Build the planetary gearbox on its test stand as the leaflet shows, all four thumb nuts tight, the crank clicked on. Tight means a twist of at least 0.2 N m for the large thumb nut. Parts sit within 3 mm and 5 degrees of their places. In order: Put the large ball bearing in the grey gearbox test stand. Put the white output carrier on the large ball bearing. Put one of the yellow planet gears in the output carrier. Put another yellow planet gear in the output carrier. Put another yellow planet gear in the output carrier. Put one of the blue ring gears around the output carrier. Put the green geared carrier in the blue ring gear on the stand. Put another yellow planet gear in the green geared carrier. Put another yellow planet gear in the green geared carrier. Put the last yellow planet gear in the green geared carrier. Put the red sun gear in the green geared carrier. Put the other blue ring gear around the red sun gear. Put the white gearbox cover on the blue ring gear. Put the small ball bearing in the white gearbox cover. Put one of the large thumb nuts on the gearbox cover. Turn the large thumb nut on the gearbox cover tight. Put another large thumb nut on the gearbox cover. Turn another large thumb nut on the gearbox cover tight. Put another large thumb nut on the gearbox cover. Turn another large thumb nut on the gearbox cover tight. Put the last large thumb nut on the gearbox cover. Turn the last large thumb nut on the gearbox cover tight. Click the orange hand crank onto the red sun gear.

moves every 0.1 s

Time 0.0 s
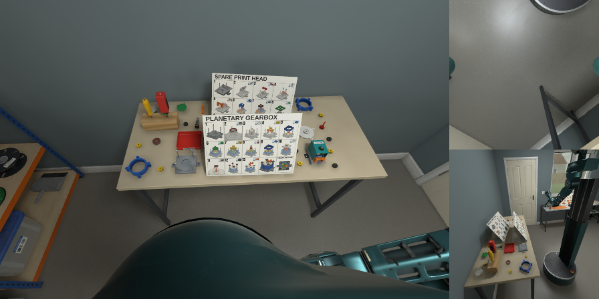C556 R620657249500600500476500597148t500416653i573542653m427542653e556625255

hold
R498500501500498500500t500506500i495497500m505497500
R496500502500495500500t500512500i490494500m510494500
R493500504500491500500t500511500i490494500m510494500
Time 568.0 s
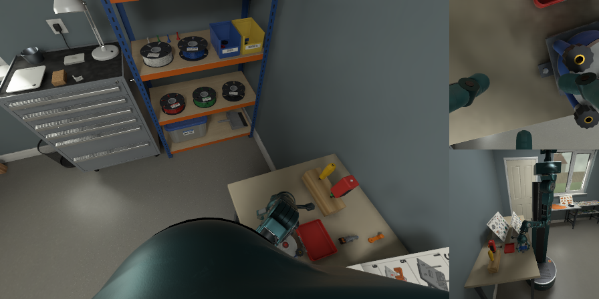C556 R549691305500600500450500413079t500452652i541524652m459524653e497647241

R506500509
R512500518
R520500516
R525500505
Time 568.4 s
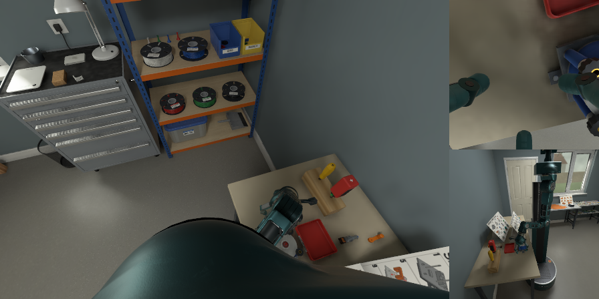C556 R553691309500600500450500413079t500452652i541524652m459524653e502647247

R523500491
R515499480
R502499474
R490499476
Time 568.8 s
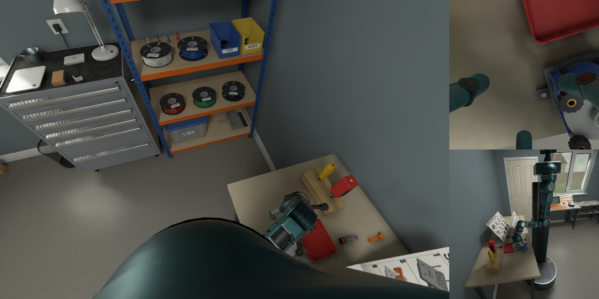C556 R560691305500600500450500413079t500452652i541524652m459524653e502647246

R480500485
R474501497
R475501510i497498500
R482500521i495497500
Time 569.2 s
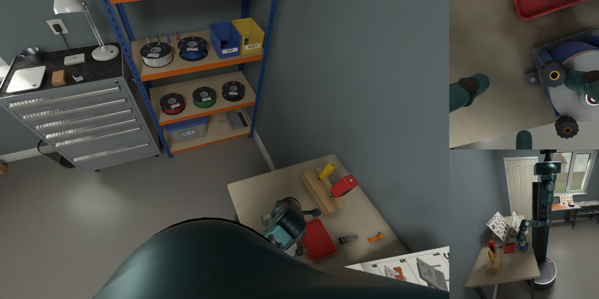C556 R553691300500600500451500413083t500452652i547527652m459524653e496647241

R496500527i493496500
R510500527i493496500
R520500517
R525500504i500500501
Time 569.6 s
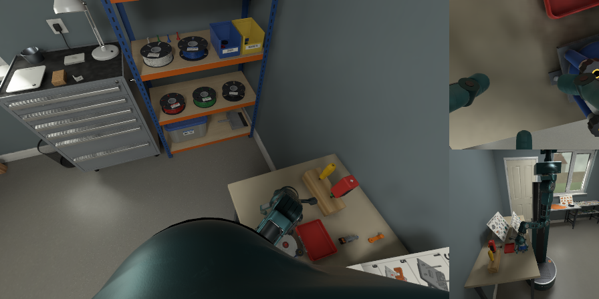C556 R554691309500600500450500413078t500452652i540523652m459524653e502647246

R522500490i502501500
R514499480
R501499475
R490500477
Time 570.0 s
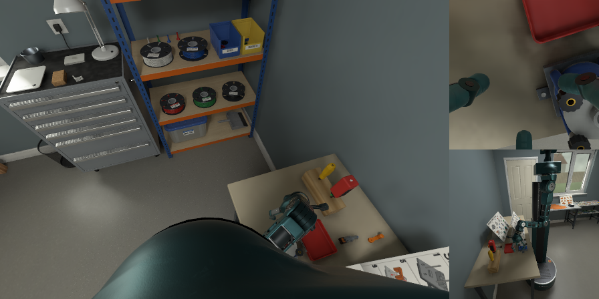C556 R560690305500600500450500413079t500452652i542524652m459524653e502647247

R481501486
R474501496
R475500509i496498500
R481500520i494496500
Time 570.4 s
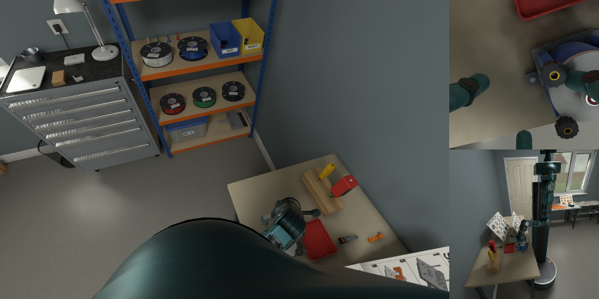C556 R552691301500600500450500413083t500452652i547527652m459524653e496647242

R496500527i493496500
R510500527i493496500
R521500517i498499500
R525500504i501500500
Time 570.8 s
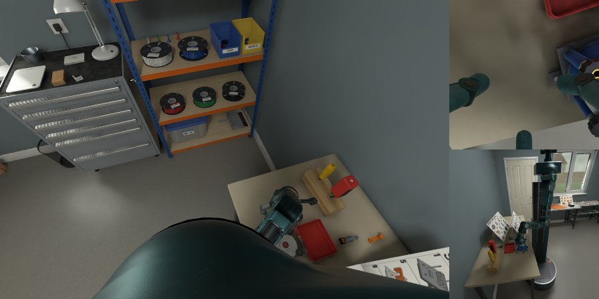C556 R553691309500600500450500413078t500452652i540523653m459524653e502647247

R522499489i502501500
R514499480
R501500476
R490500477
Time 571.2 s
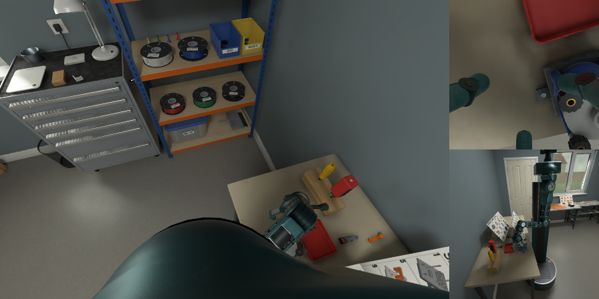C556 R560691303500600500450500413079t500452652i541524653m459524653e502647247

R480500485
R473501494
R476500499
R485500499i494497500
